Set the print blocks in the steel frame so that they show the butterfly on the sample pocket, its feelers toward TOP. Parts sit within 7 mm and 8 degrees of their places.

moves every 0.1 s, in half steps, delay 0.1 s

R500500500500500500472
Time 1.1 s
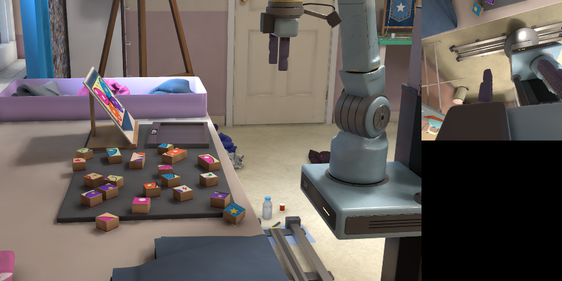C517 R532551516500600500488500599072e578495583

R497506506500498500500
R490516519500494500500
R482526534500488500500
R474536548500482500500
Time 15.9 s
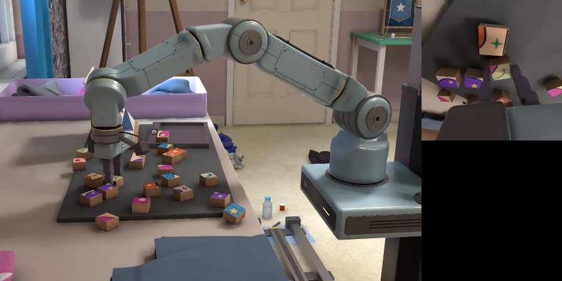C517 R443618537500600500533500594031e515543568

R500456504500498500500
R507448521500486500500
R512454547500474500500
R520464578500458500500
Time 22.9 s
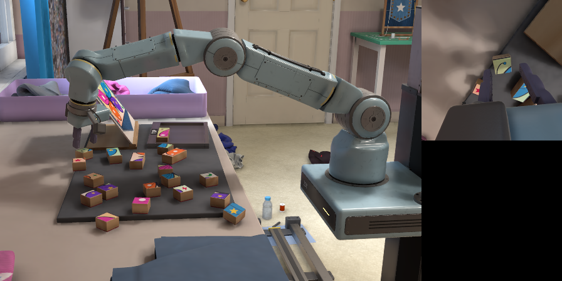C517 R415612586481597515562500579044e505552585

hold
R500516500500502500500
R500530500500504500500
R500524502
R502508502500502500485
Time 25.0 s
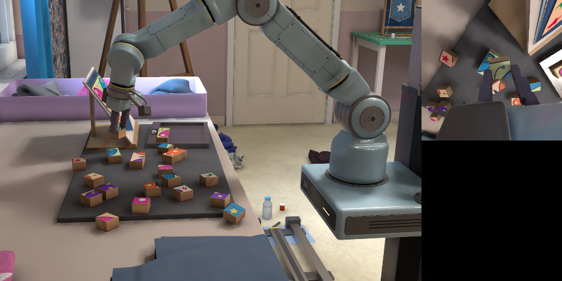C517 R443603594478597510542500591031e527519592

R590498580502470500500
R582502593500470498500
R569504600500472498500
R554508608500470498500
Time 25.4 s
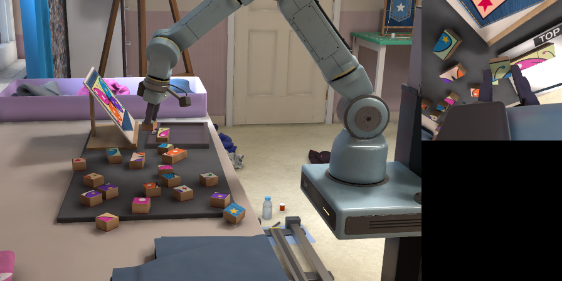C517 R460604613476597506521499598031e540509606

R540510614502470500500
R521512604500474500500
R509514588500480500500
R499518561500486500500
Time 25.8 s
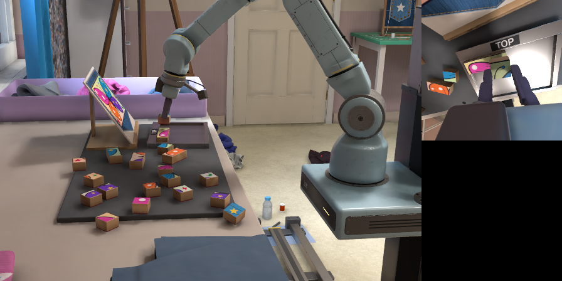C517 R466606635476597501502499600031e543509621

R498518534502492500500
R498512514502496500500
R499506504
hold
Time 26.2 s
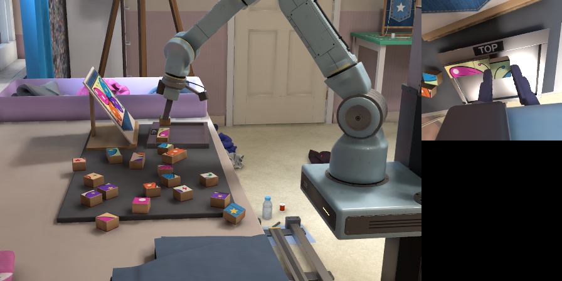C517 R466609640476597501498499600031e542511625

hold
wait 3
R500508500494502499500
R500518500485504496500
R499522504477502497500
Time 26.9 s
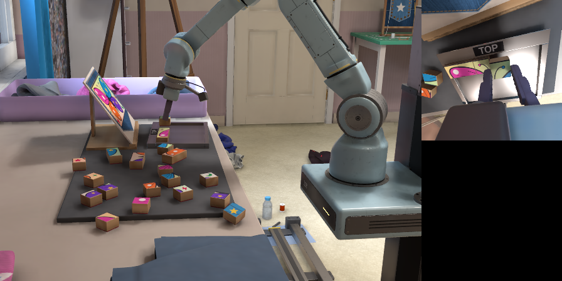C517 R466610640477597498499502600031e541512627

R499518504473500497500
R498514502480500500500
R498514498488500499500
R500508498494500501500
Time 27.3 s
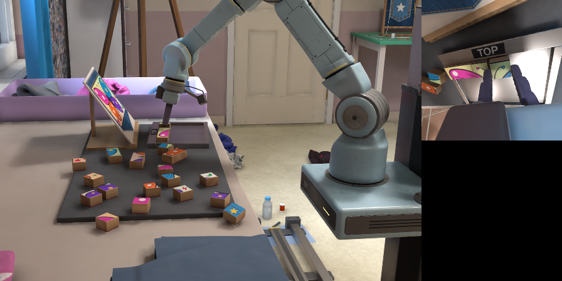C517 R465614640478596483499517598031e540516636

R500502500498500500500
hold
hold
R500502496500500500510
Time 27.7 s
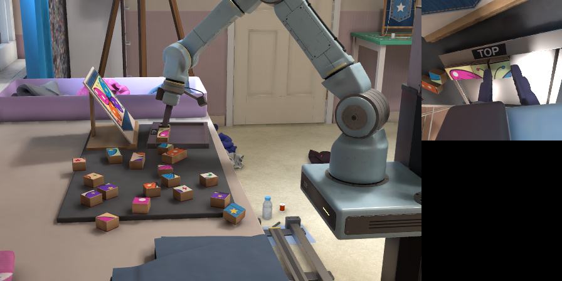C517 R465614640478596481499519598031e540516636

R499502494500500500506
R499500492
hold
hold
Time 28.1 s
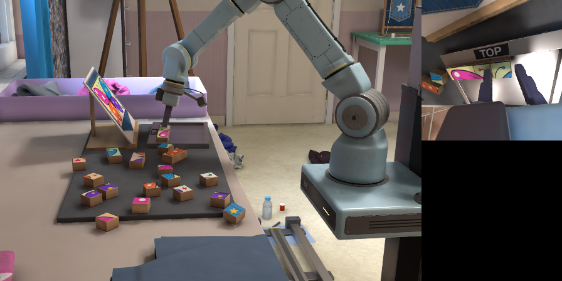C517 R465614639478596481499519598037e540516636

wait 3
R500486500
R501470496500498498507
R504462483502488498500
R508466469505472495500
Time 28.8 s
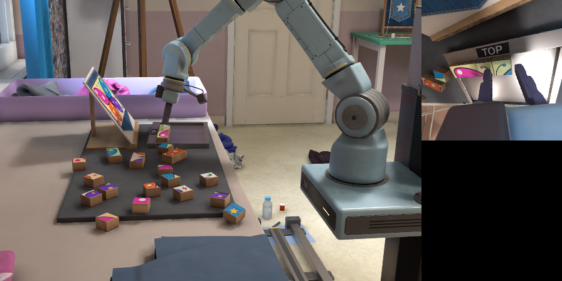C517 R466610638479596481498519598041e542514634

R514476448509454493500
R515488430511440491500
R518498417515432492500
R519504413517428494500
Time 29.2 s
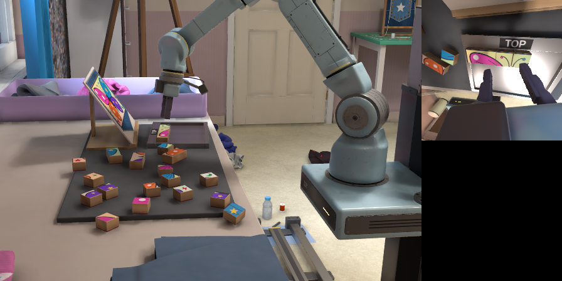C517 R468606626491598483463513592044e541512628

R519510411518424496500
R516516415518426498500
R515520424516434500500
R512520434514444500500
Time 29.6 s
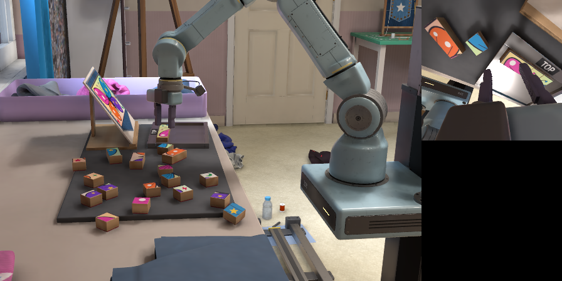C517 R472608607500600494420504560044e538512619

R509520457510462501500
R505518475504478501500
R503514490
R501508496500498500500
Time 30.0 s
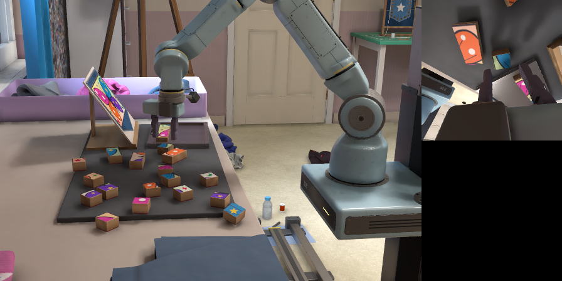C517 R474612599500600500408500538044e536513616

hold
hold
hold
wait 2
R496518502500502500500
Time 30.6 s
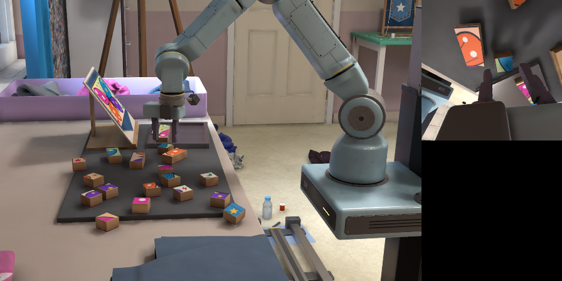C517 R474613599500600500408500538044e536513616

R494534503500506500500
R496528500
R498510500500502500485
R498502502
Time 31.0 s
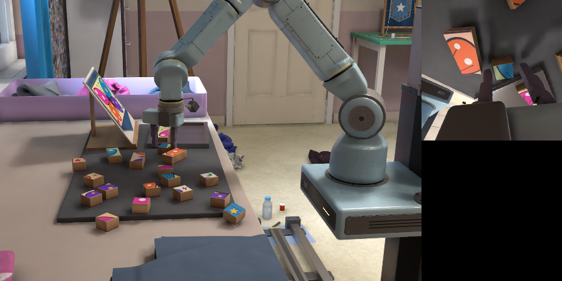C517 R473618599500600500409500541042e533515616

R496502502
hold
R500500500500500500495
hold
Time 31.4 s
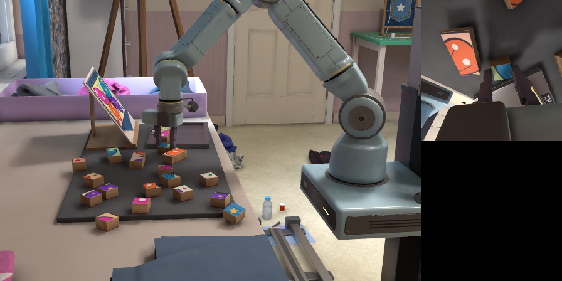C517 R473618599500600500409500541031e533515616

hold
R500478500
R498456502500502500500
R497446510500514500500
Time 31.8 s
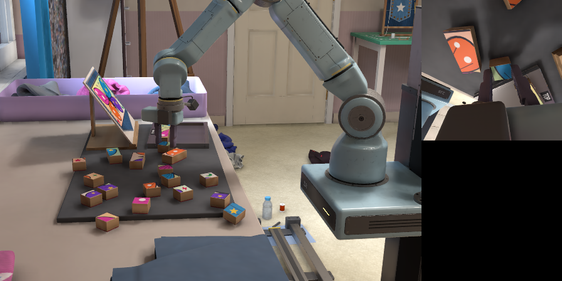C517 R473613600500600500409500541031e535513616

R496454521500532500500
R492468535500552500500
R490482546500568500500
R489492554500580500500
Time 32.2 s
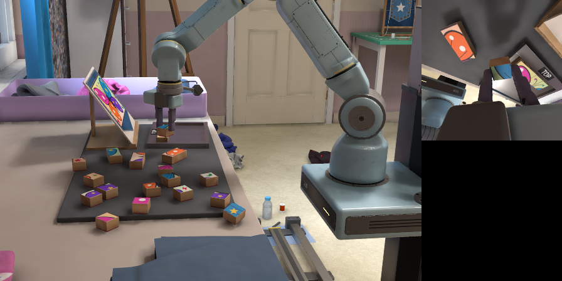C517 R471606607500600500429500571031e539511616

R489494558500586500500
R487496558500586500500e495504509
R487496560500586500500
R487498560500586500500
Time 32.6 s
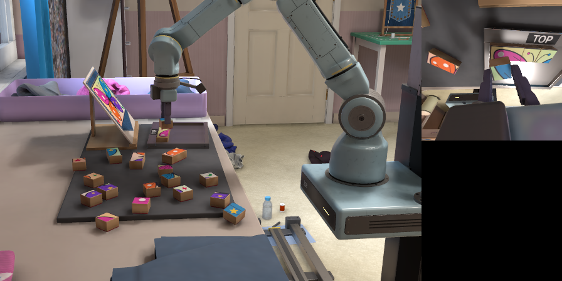C517 R469605619500600500487500599031e538511617

R487500556500586500500
R487504558500588498500
R489504558500586498500
R487504558502586500500
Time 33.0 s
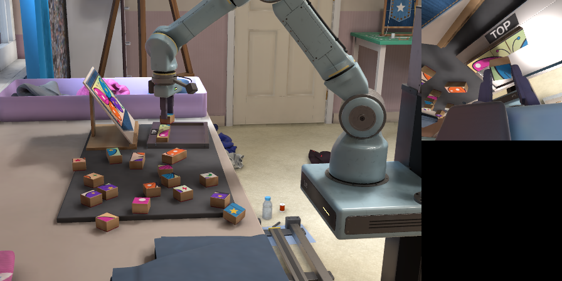C517 R466605632500600500549500587031e535514617

R487506558502588500500
R487508558500586500500
R489508556500584500500
R490510552500578500500
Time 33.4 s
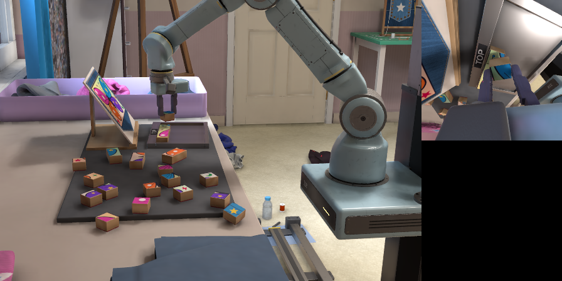C517 R463607644501600500592499539031e530518618

R491510543500564500500
R494512529500544502500
R496512517500526502500
R499510506500512500500
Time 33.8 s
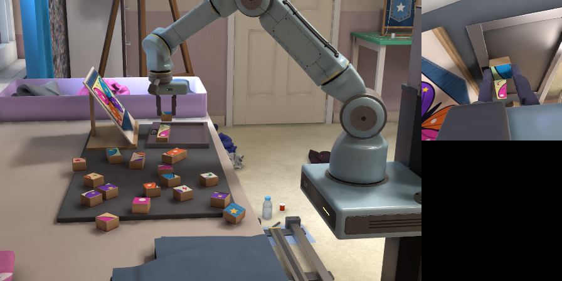C517 R462609651500600500600500504031e527521618

R498506502
R500502500
R500500500
hold
hold
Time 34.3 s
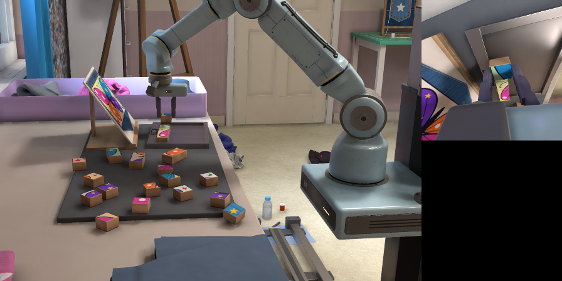C517 R462610651500600500600500503031e526522619

hold
R498508500
R496516499
R496520499502502500500
R498520496
R498520496500500500500
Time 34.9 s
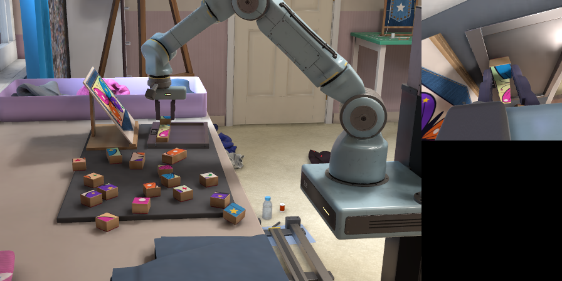C517 R461613651500600501600500502031e524523618

R498518496
hold
hold
R500500500
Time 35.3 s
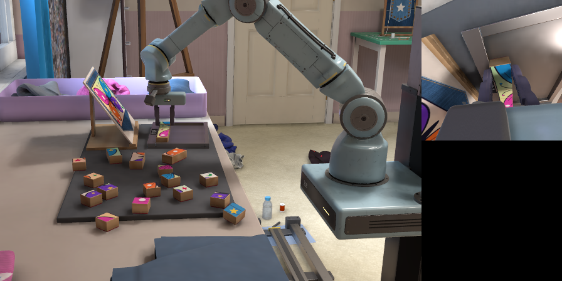C517 R461616650500600500600500502031e523524618

hold
R500500500500500500510
R500500500500500500504
R498500500
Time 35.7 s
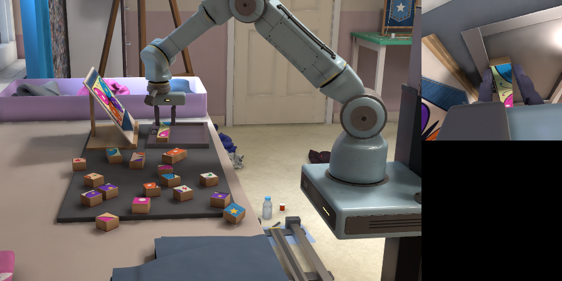C517 R461616650500600500600500502040e523524618

hold
hold
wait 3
R498484500
R498470496500498500509
